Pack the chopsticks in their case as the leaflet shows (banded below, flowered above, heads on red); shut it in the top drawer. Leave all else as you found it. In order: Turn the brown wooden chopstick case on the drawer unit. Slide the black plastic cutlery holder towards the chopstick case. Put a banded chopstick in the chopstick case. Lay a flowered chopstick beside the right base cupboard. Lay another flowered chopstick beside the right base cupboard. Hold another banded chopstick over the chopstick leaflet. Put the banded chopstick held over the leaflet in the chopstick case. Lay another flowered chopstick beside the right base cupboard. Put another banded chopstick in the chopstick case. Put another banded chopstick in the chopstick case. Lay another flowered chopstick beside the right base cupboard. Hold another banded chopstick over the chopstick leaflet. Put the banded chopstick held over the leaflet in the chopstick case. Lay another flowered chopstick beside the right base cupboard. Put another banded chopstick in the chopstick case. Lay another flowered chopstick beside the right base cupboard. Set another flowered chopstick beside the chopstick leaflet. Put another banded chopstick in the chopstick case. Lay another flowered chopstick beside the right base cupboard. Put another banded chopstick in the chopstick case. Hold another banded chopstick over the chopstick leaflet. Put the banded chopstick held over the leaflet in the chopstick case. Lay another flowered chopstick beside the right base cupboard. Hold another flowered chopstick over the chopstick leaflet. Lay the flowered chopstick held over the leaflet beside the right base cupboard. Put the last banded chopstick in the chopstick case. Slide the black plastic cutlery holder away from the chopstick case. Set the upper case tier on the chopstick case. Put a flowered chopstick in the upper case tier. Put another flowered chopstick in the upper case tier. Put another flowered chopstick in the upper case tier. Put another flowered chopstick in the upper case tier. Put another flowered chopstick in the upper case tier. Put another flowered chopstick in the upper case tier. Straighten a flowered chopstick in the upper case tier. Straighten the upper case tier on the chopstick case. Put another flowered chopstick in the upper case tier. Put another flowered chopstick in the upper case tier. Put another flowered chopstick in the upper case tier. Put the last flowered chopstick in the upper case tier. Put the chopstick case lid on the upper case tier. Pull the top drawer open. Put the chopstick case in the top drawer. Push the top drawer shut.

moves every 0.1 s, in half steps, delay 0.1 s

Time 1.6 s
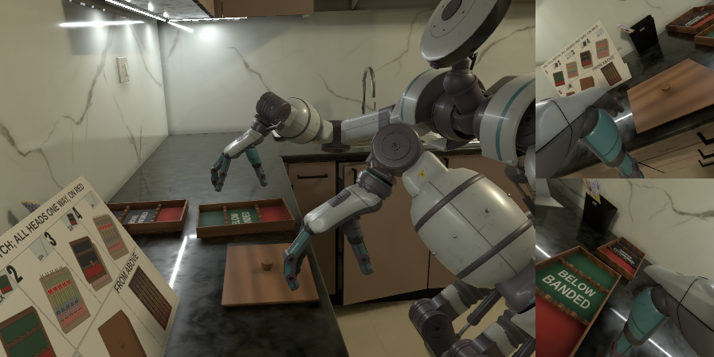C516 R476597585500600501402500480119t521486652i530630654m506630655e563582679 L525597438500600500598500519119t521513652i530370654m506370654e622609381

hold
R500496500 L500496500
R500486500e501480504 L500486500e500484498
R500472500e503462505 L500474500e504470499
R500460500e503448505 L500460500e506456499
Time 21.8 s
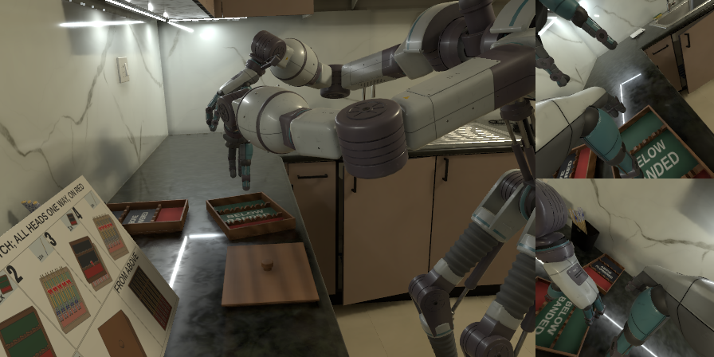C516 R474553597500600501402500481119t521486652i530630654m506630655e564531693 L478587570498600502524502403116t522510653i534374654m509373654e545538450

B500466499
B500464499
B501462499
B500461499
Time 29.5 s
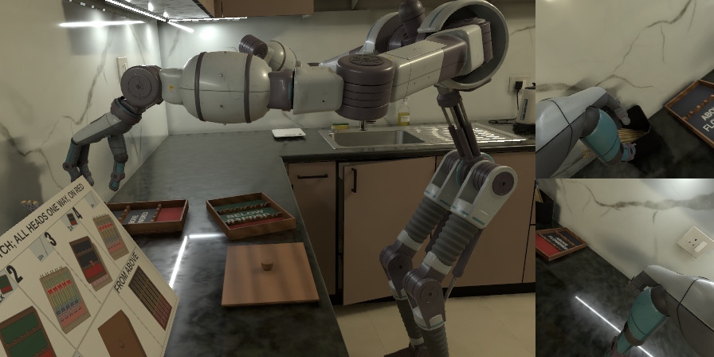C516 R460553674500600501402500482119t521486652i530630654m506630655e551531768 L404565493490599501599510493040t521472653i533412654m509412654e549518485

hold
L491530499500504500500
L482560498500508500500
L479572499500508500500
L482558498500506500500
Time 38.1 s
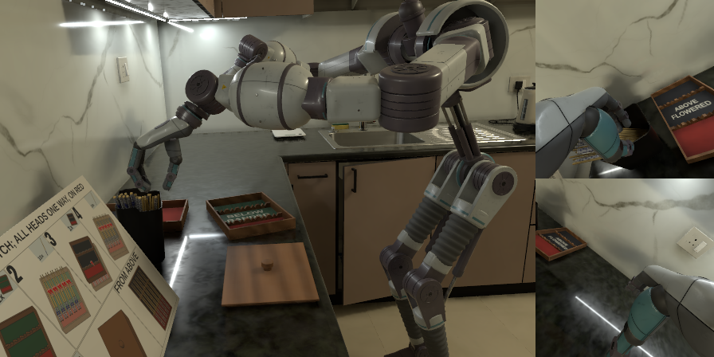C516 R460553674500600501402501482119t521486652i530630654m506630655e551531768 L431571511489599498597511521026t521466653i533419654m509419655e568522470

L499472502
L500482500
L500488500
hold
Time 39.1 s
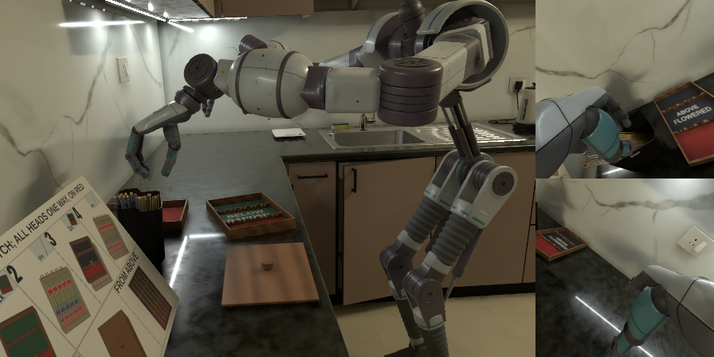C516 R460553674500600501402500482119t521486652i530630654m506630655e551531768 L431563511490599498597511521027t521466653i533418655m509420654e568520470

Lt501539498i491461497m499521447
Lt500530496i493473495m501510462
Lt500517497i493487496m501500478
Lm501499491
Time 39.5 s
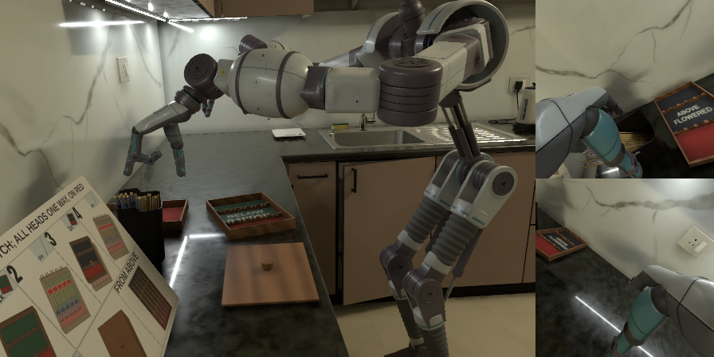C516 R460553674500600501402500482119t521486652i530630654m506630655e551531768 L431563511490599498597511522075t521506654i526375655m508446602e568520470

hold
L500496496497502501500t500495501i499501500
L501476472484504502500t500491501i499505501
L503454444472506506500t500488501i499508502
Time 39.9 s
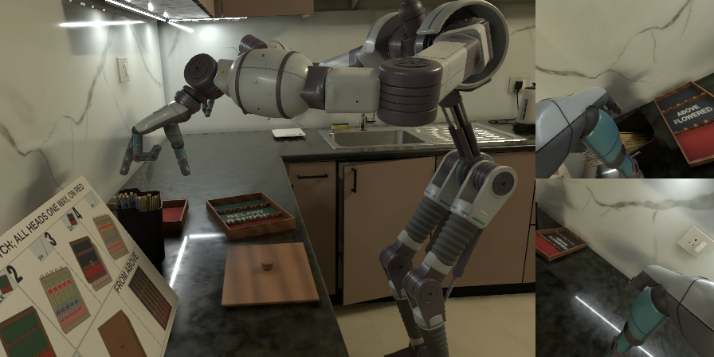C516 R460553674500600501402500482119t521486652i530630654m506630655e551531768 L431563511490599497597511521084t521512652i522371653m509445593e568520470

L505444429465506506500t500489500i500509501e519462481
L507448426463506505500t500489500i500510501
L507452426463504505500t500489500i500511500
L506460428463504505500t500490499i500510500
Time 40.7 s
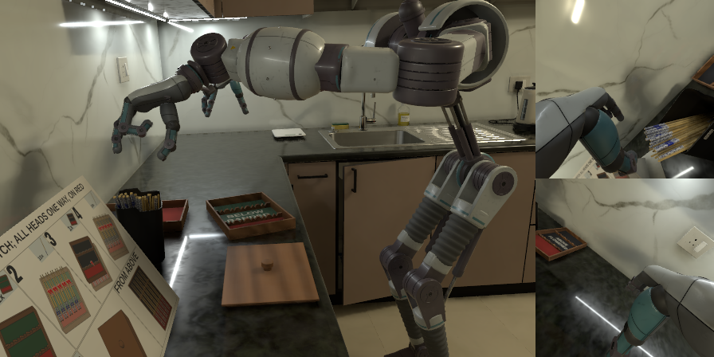C516 R460553674500600501402500482119t521486652i530630654m506630655e551531768 L432544481482586452597524506042t522484648i522396653m509445593e575510464

L503480440467502500500t501494492i503509486
L503490452474500500500t500493497i502509492
L502494463481500500500t500490498i501509497
L501494472486500500500i501510499
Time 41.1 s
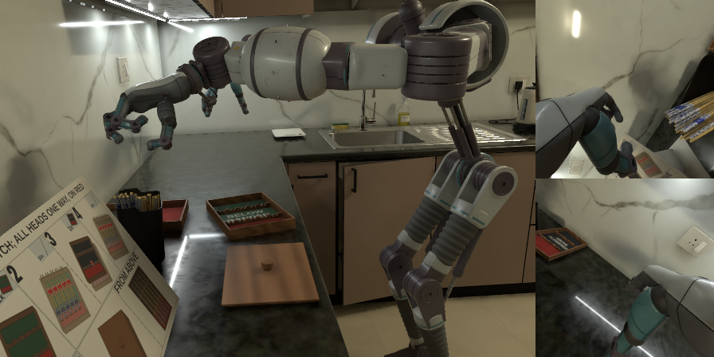C516 R460553674500600501402500482119t521486652i530630654m506630655e551531768 L433540467481573434597525499026t524474634i525410636m509445593e577508462

L501496484i501511500
L501498491496498500500t501496500i501507500
Lt501494500i501505500
Lt500493500i500503500
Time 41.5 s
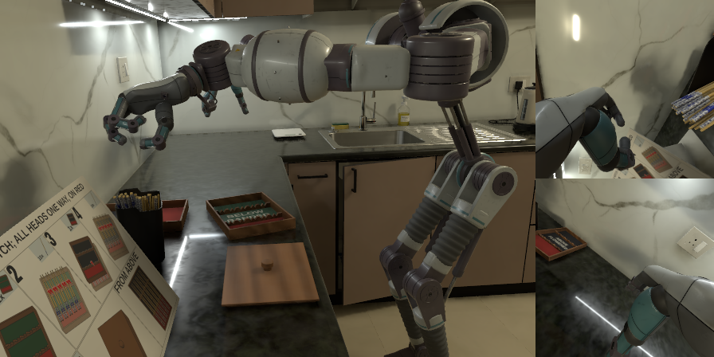C516 R460553674500600501402500482119t521486652i530630654m506630655e551531768 L433539463481568429597525498012t524466633i526422635m509445593e578508462

Lt500503499
Lt500501499i501505499m500500497
Lt500501500i500501500m500500501
Lt500497500m500500501
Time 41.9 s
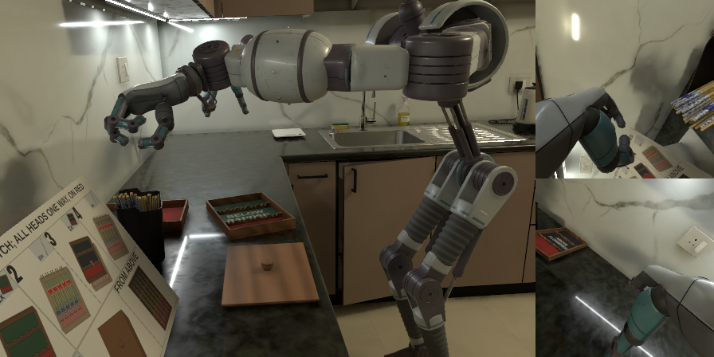C516 R460553674500600501402500482119t521486652i530630654m506630655e551531768 L433539463481568429597524498008t524464633i527425635m509445592e578508462

Lt500496501
Lt500498500i500501500
Lt500496498i501504498m500500497
Lt500498500i500499500m499500500
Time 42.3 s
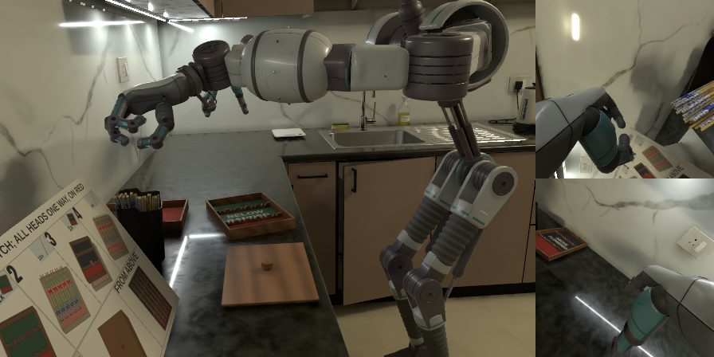C516 R460553674500600501402500482119t521486652i530630654m506630655e551531768 L433539463481568429597524498004t524460633i527425635m509445593e578508462

Li500498500m500500501
Lm500500502
Li500499501
hold
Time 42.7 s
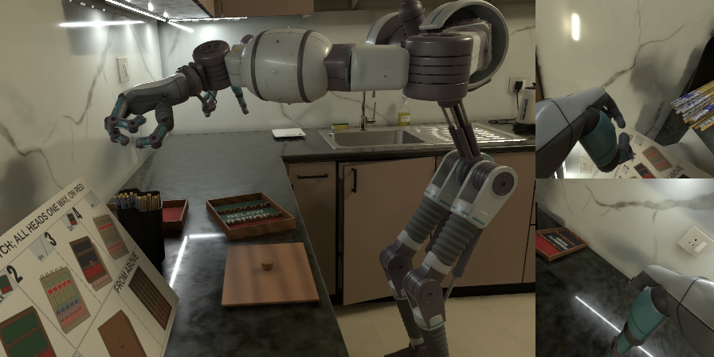C516 R460553674500600501402500482119t521486652i530630654m506630655e551531768 L433539463481568429597524498003t524458633i527425635m508446593e578508462

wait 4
L498504503
L489522521502494494500
L477542542503486485500e437502538
L469552559503482481500e419504552
L469552559503480481500e418506557
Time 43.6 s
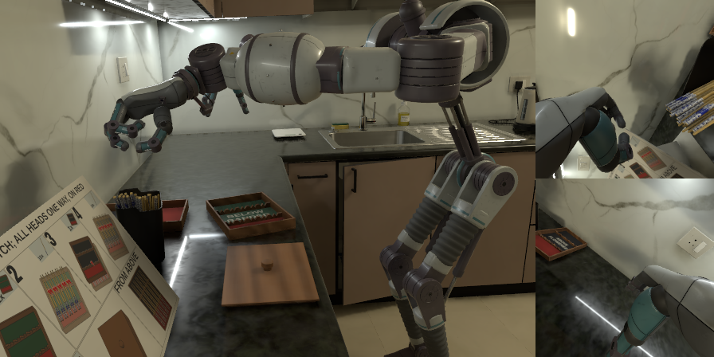C516 R460552674500600501402500482119t521486652i530630654m506630655e551531768 L432543467488570429598520502003t524458633i527425636m508446593e572509465

L475546550504484483500
L481534537501486487500
L488524526502490489500
L492520519503494492500
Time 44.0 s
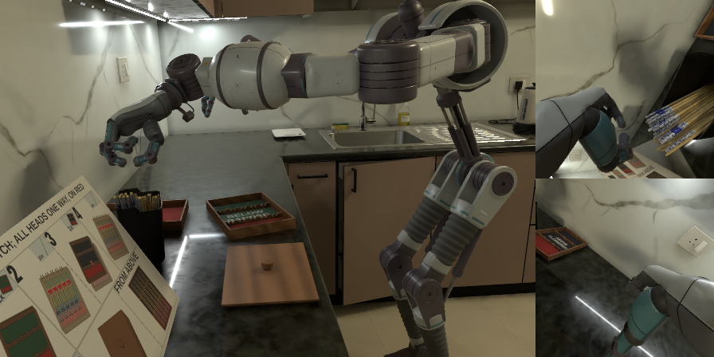C516 R460553674500600501402501482119t521486652i530630654m506630655e551531768 L427553477504572430599508514003t524458633i527425636m508446593e558511476

L494512513500496496500
L495508508
hold
hold
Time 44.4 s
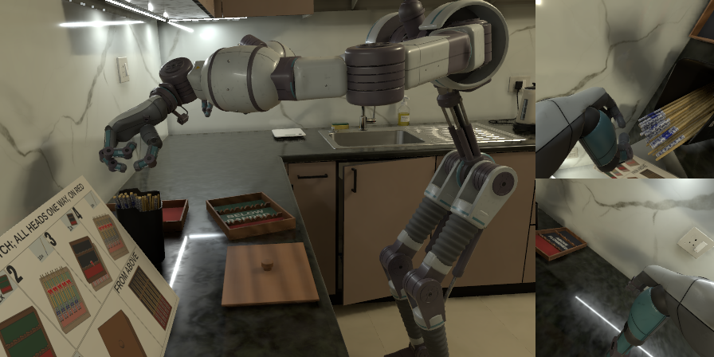C516 R460553674500600501402500482119t521486652i530630654m506630655e551531768 L425556480510572431598504518003t524458633i527425636m508446593e553512480

hold
hold
hold
hold
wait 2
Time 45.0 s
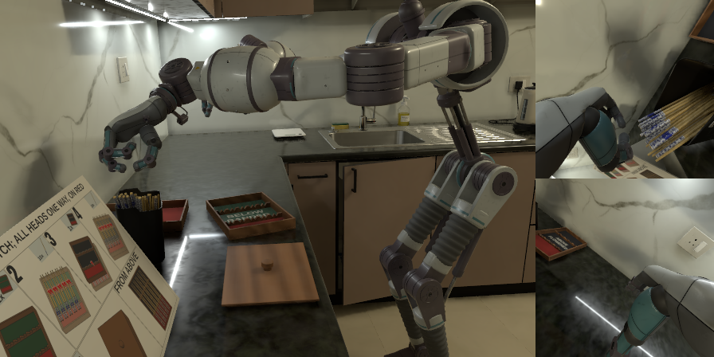C516 R460553674500600501402500482119t521486652i530630654m506630655e551531768 L425556480510572431598504518003t524458633i527425636m508446593e553512480

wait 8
L513504501498508511500t500498500i500502500
L526508505494516520500t500498499i500502499m500500499
L536514504493522526500t500496498i500504498m500500497
L536512504494522527500t499500500i500501500m500501500
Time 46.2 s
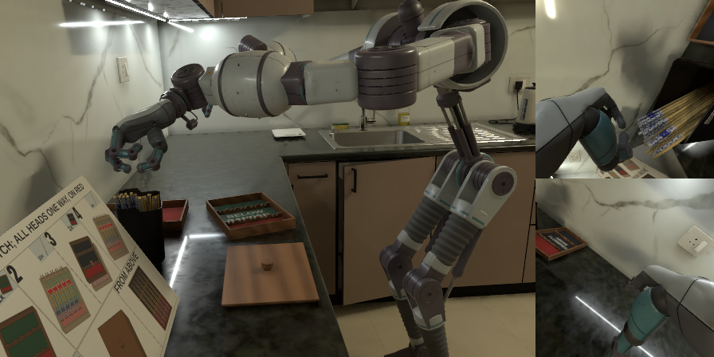C516 R460553674500600501402501482119t521486652i530630654m506630655e551531768 L428557481498570429599513510000t524457633i527426635m508445593e559513475

L534514503494522527500t500498499i500503499m500500499e571514453
L531514503493522526500t501495498i501505498m500500496
L531514503493522526500t500501500i500500501m500500501
L533516505493522526500t500501501m500500502
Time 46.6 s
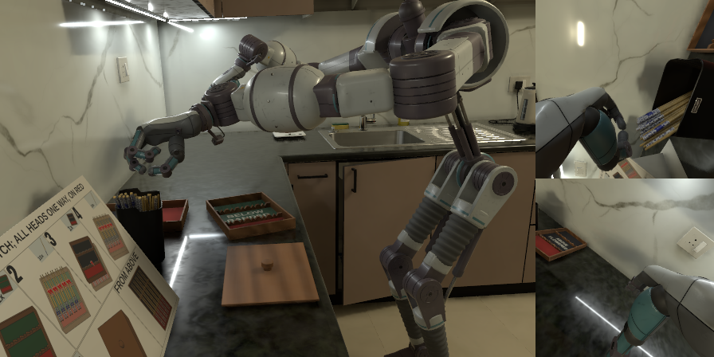C516 R460553674500600501402500482119t521486652i530630654m506630655e551531768 L434559481474564428595532494000t525453631i528431633m509446589e573517466

L532514502493522526500m500500503
L532514502493524526500m500499501
L532514502493524526500m500500501
L531516503493522526500
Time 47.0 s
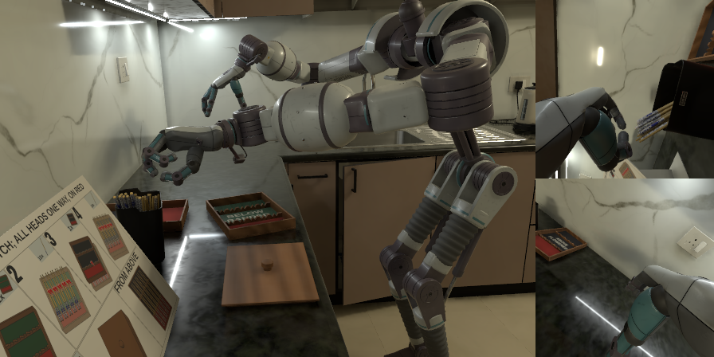C516 R460553674500600501402500482119t521486652i530630654m506630655e551531768 L439561482452554431585548478000t524455633i527428636m509446592e587521459

L527514503494520524500
L521514501494518520500
L510514499496512514500
L499514502e502504501
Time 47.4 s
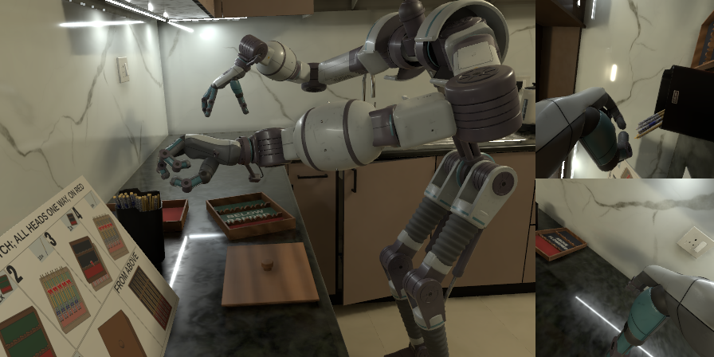C516 R460553674500600501402500482119t521486652i530630654m506630655e551531768 L444563483436542436573559465000t524456633i527428636m509446593e597525456

L493510503
L494506501
L497506501
L498502499
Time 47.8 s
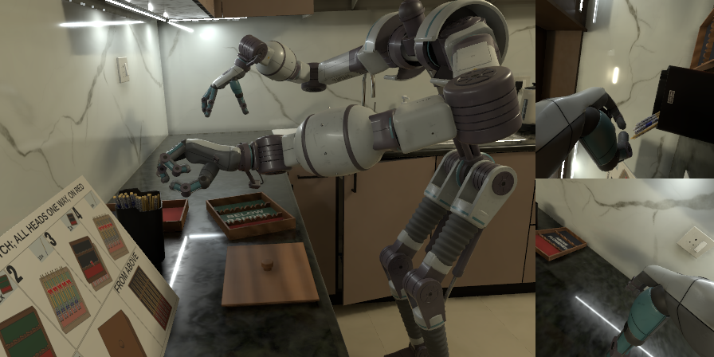C516 R460553674500600501402501482119t521486652i530630654m506630655e551531768 L443565483434541437572560464000t524456633i527428636m509446593e597526456

hold
hold
L499500502
hold
hold
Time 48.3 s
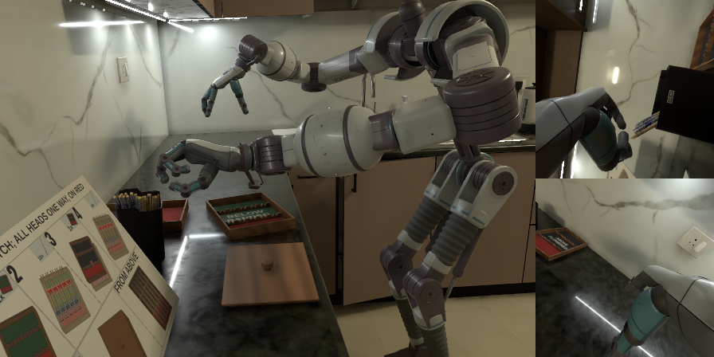C516 R460553674500600501402500482119t521486652i530630654m506630655e551531768 L443566483434541437572560464000t524456633i527428636m509446593e597526456

hold
L492520509
L482540517
L477546516
L477534506
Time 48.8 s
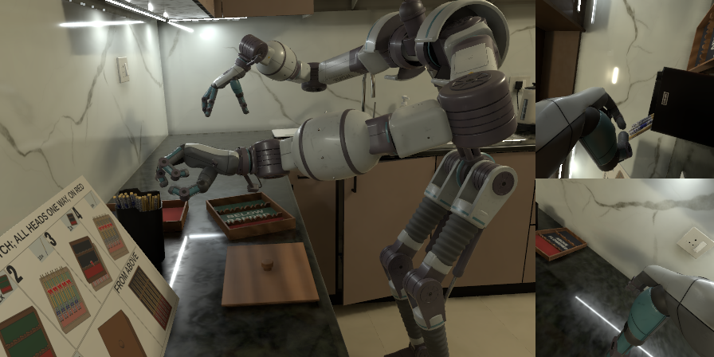C516 R460553674500600501402500482119t521486652i530630654m506630655e551531768 L441570485434541437572560464000t524456633i527428636m509446593e595529458

L481526492
L484518487
L492508487
hold
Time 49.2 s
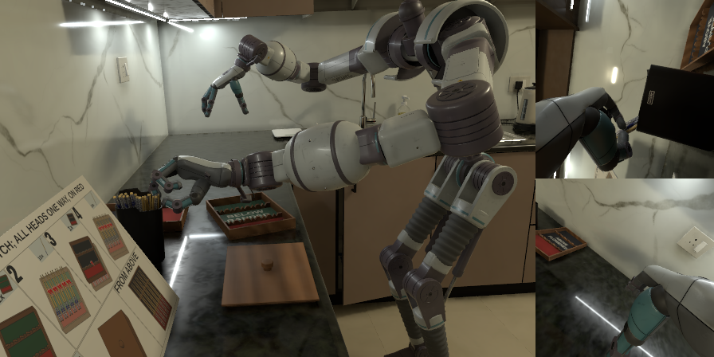C516 R460553674500600501402500482119t521486652i530630654m506630655e551531768 L437575485434541437572560464000t524456633i527428636m509446593e591533460

hold
hold
Lt500499501i500502500
Lt500495501i501505500
Lt500495500
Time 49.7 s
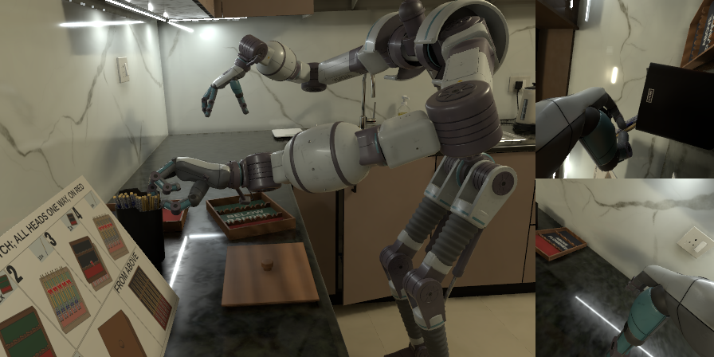C516 R460553674500600501402500482119t521486652i530630654m506630655e551531768 L437576484434541437572560464000t524455633i527428636m509446593e591533460

Lt500495500i501506500
Lt500500499i500501499
Lt500499499i500503498m500500498
Lt500498498i500503497m500501496
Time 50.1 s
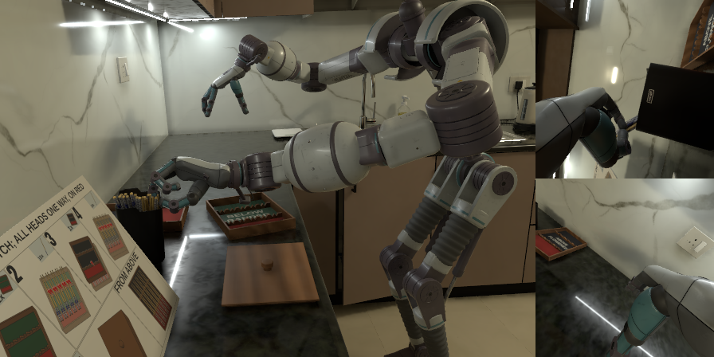C516 R460553674500600501402500482119t521486652i530630654m506630655e551531768 L437575484434541437571560464000t524451634i528432637m509446593e591533460

hold
Lm500500496
Lm500500496
L501500498m500500496
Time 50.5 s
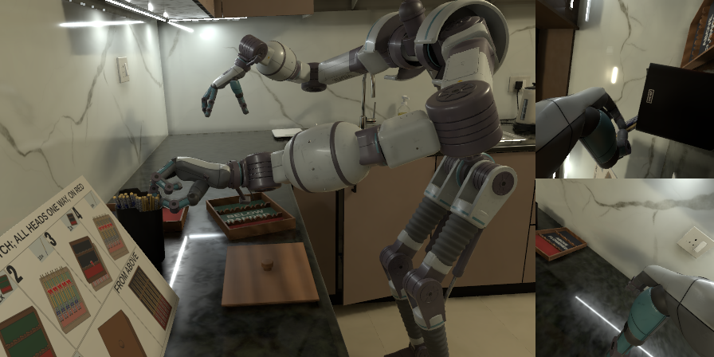C516 R460553674500600501402500482119t521486652i530630654m506630655e551531768 L437576484434541437572560464000t524451633i528433635m509447589e591533460

L504492491m500500496e504486493
L508480481m500500496
L511466469501498498500
L515456462m500499497
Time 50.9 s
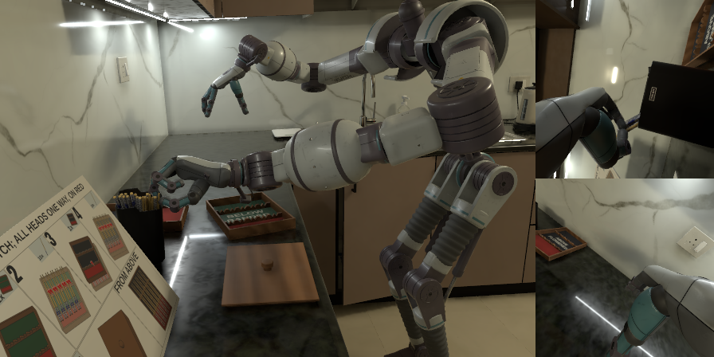C516 R460553674500600501402501482119t521486652i530630654m506630655e551531768 L437574482434541437572560464000t524451632i528433635m509446584e592531459

L518440450502496497500
L523430439502496494500
L524422430502494494500e541448477
L524420430502494494500e543446478
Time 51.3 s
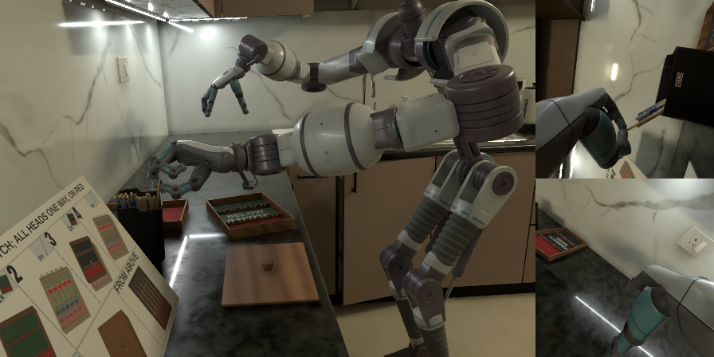C516 R460553674500600501402500482119t521486652i530630654m506630655e551531768 L441563472437543436574558467000t524451632i528433635m509445581e599524455

L524418430502494494500e541450481
L523418427502494494500e541456484
L525414425503494495500e543456485
L523416427503496495500
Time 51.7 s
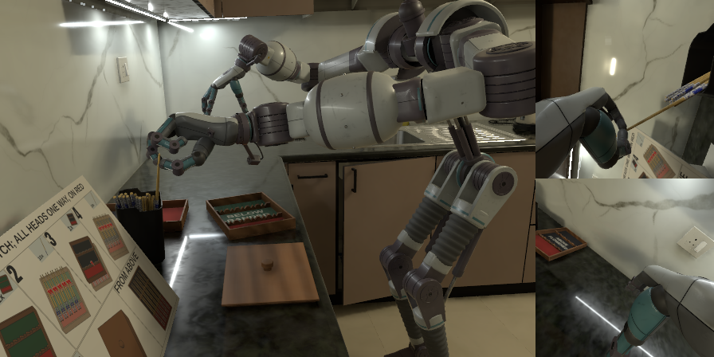C516 R460553674500600501402500482119t521486652i530630654m506630655e551531768 L446546457441546433578556470000t524451632i528433635m509445581e608514451

L521428438
L515440450
L512458463
L509472475
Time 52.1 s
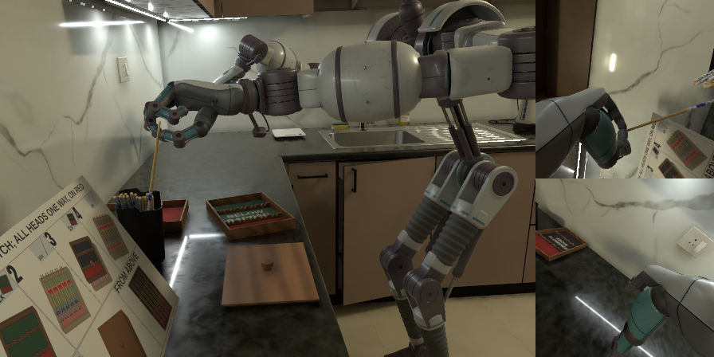C516 R460553674500600501402500482119t521486652i530630654m506630655e551531768 L451531444444548433579554472000t524451632i528433635m509445581e615507449

L505482484
L503490492
L500496496
hold
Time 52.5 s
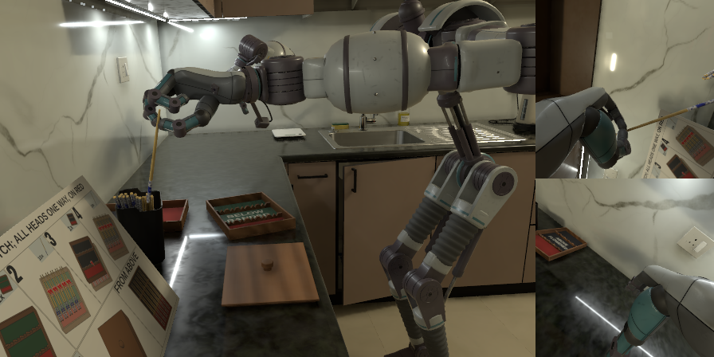C516 R460553674500600501402500482119t521486652i530630654m506630655e551531768 L452526440443548433579554472000t524451632i528433635m509445581e617506449

L500500500
hold
L500502507498500499500
L500516536493498488500
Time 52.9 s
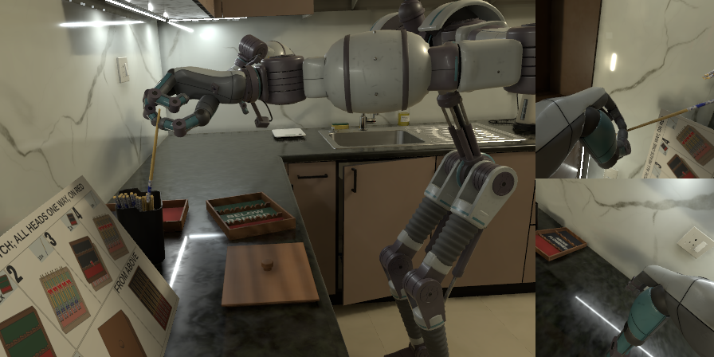C516 R460553674500600501402500482119t521486652i530630654m506630655e551531768 L452526440444548433579554472000t524451632i528433635m509445581e618506449

L499532571487496475500
L497538589484498466500e454486508
L497536589485500464500e451482509
L499536583485500464500e447484511
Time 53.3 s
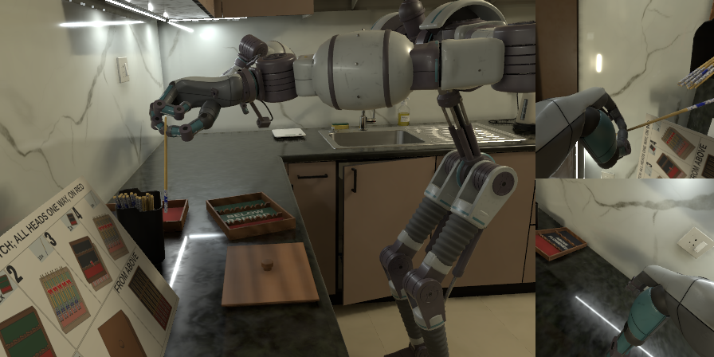C516 R460553674500600501402500482119t521486652i530630654m506630655e551531768 L452532453453551428588537469000t524451632i528433635m509445581e612505449

L501540579485502464500e444490514
L500532574487506465500e448486514
L501536572488506466500e447486516
L499534571488508466500
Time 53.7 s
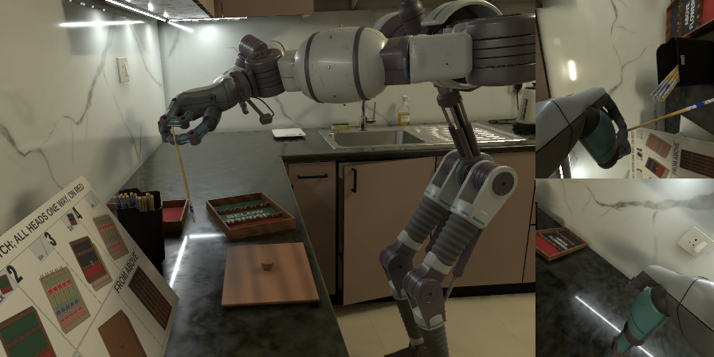C516 R460553674500600501402501482119t521486652i530630654m506630655e551531768 L453540469463553423592511464000t524451632i528433635m509445581e602502452

L499534571488510466500
L500534567488512466500
L501534565488514466500
L500532562490514467500e447484523
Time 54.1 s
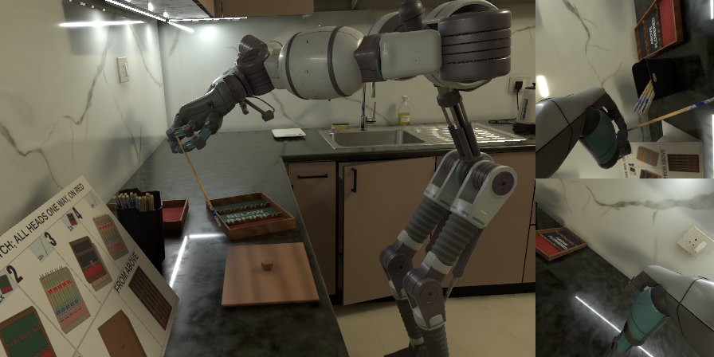C516 R460553674500600501402501482119t521486652i530630654m506630655e551531768 L453547484470553421589486456000t524451632i528433635m509445581e591500456

L500532562490514467500e446482525
L501532560492516468500e448484526
L501532560492518468500
L502532559492520468500
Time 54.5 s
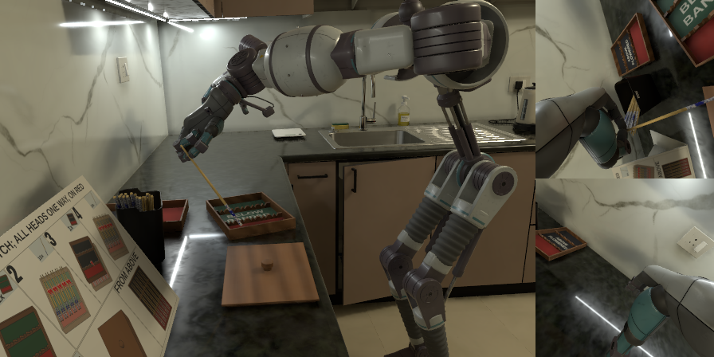C516 R460553674500600501402501482119t521486652i530630654m506630655e551531768 L454554496473553420578463449000t524451632i528433635m509445581e581497460

L501530558494520470500
L500530555493520470500
L502530556494520470500
L503532554494522472500
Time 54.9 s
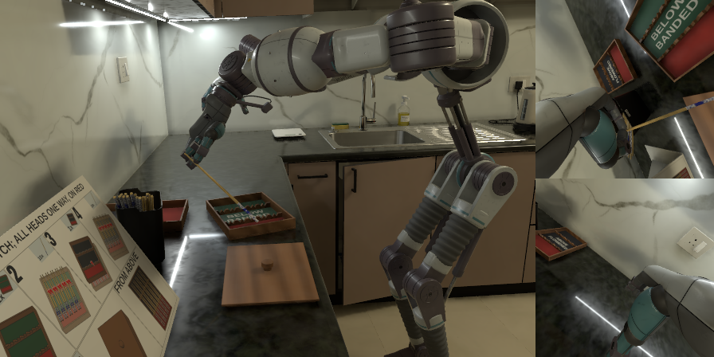C516 R460553674500600501402500482119t521486652i530630654m506630655e551531768 L454561508472554421559445441000t524451632i528433635m509445581e571496466

L501530553496524473500e460492529
L502530552497524472500
L502528552497524472500
L505534551497524472500
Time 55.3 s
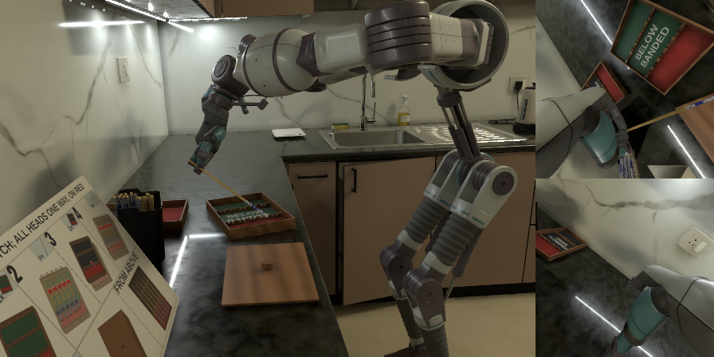C516 R460553674500600501402500482119t521486652i530630654m506630655e551531768 L455567519470557424536433435000t524451632i528433635m509445581e563495472

L502530552497526475500
L501528550497526475500
L502528549497528475500e465500532
L503530547499528476500e464502534
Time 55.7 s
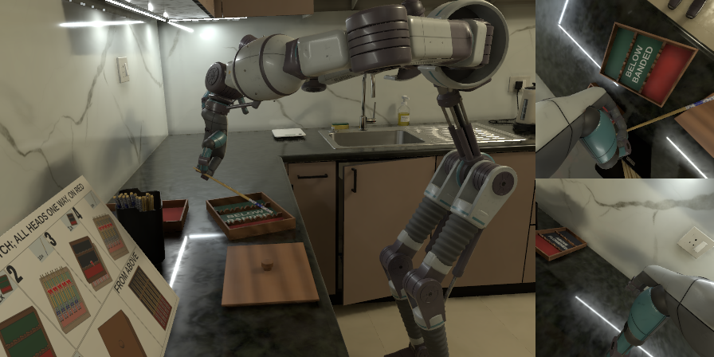C516 R460553674500600501402501482119t521486652i530630654m506630655e551531768 L455573530467561428510427433000t524451632i528433635m509445581e555496478

L502528549501528477500
L503530547501528477500
L501528546501528477500
L502530544501528477500
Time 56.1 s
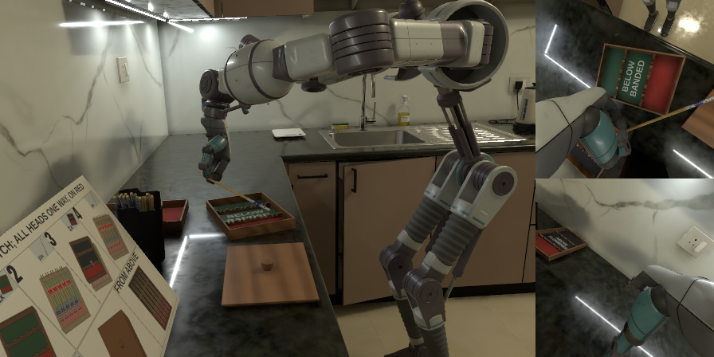C516 R460553674500600501402500482119t521486652i530630654m506630655e551531768 L456580540463567435484427434000t524451632i528433635m509445581e548497485

L501528546502528478500
L502528544502530478500
L501530546504530479500e472512536
L502528544504528479500
